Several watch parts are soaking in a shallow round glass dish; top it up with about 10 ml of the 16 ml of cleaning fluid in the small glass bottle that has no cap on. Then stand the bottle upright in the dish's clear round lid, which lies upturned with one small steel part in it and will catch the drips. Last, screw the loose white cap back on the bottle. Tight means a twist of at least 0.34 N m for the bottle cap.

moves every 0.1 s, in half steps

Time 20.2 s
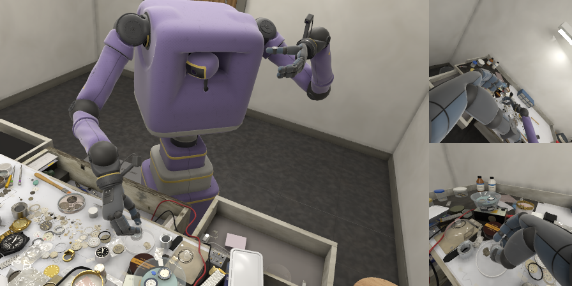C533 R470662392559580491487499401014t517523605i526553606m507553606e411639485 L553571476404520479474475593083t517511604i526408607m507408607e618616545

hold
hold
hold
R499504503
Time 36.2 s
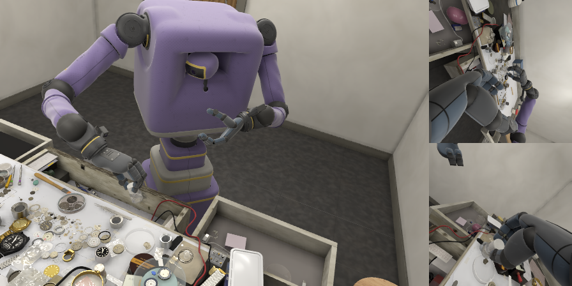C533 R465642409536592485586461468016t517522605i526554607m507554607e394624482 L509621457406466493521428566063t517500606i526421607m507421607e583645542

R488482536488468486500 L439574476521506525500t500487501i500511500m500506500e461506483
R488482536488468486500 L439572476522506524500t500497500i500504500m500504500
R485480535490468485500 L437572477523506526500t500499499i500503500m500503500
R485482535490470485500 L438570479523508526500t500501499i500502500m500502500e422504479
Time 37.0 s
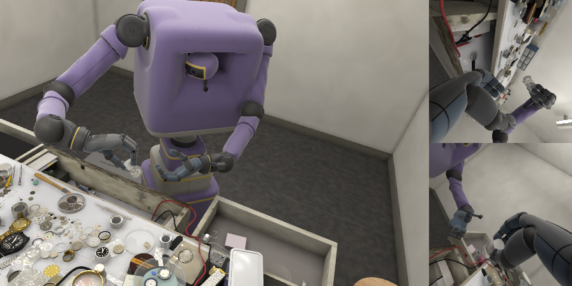C533 R459635423560579493579442518016t517522605i526554607m507554607e392627486 L482649446423437487555426539048t517492606i526429607m507429607e556644531

R487480534488468486500 L452498487508500507500t500498500i500501500m500501500e466470466
R488482536488468486500 L465480494e485480476
R490482535488470486500 L483482498e496490489
R489482534488470486500 Li500499500m500499500
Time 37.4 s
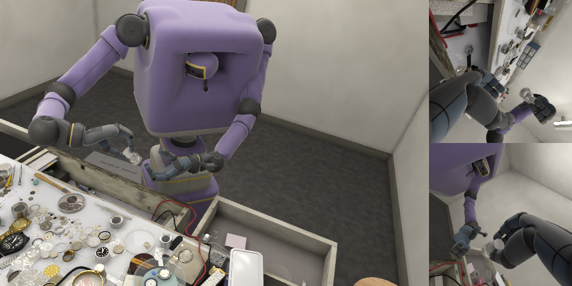C533 R457631431569572501565437541016t517522605i526554607m507554607e394628486 L475647444425436486556426537045t517490606i526430607m507430607e552640527

R488482532488468486500
R489484531488468486500
R497490531489470488500
R503494530492474489500 L502496504
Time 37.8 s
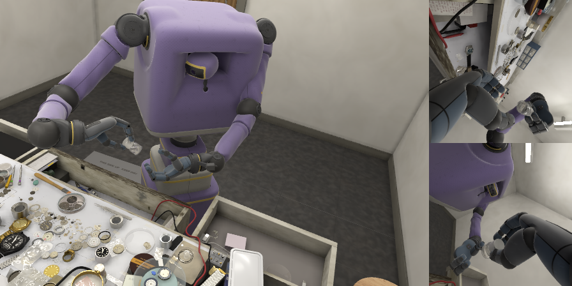C533 R455629437575565512547436560016t517522605i526554607m507554607e396629484 L475647444425436486556426537046t517490606i526429607m507429607e552640527

R516508525494484494500
R527520517
R522514511500500500500
R510502506
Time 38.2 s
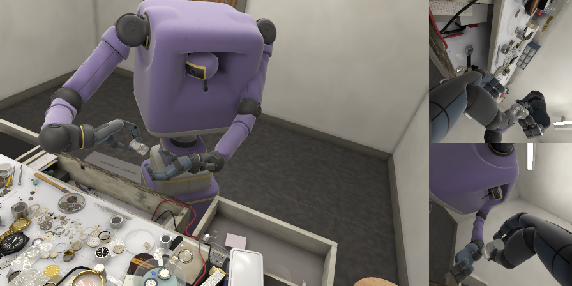C533 R459632440575564514543436563016t517522605i526554607m507554607e399631485 L475647444425436486556426537046t517490606i526429607m507429607e552640527

Rt502524491
hold
hold
hold
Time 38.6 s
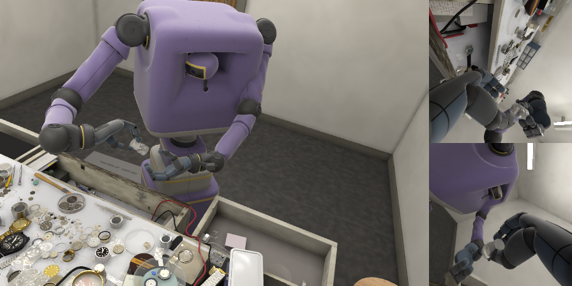C533 R459632440575564514543436563016t517523605i526555607m507555607e399631485 L475647444425436486556426537046t517490606i526429607m507429607e552640527

hold
R502498504 L501494506
hold
hold
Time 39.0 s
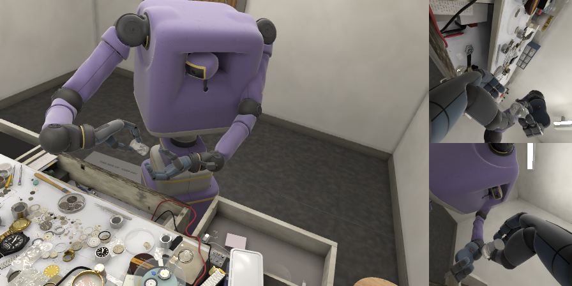C533 R459632440575564514543436563016t517523605i526555607m507555607e399631485 L475647444425436486556426537046t517490606i526429607m507429607e553640527

L502496504
hold
hold
Re515508499
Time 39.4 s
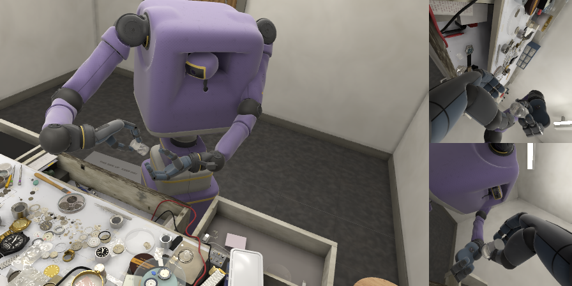C533 R459632440575564514543436563016t517523605i526555607m507555607e399631485 L476647444425436486556426537046t517490606i526429607m507429607e553640527

Re529520498
R502496504e536524499
Re530520497
hold
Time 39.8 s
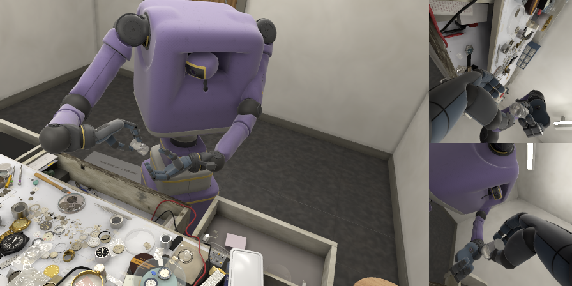C533 R459632440576564514543436563016t516523605i526555607m507555607e405636485 L476647444425436486556426537046t517490606i526429607m507429607e553640527

hold
hold
L495486498510508501500
L486476496518516504500e501464465
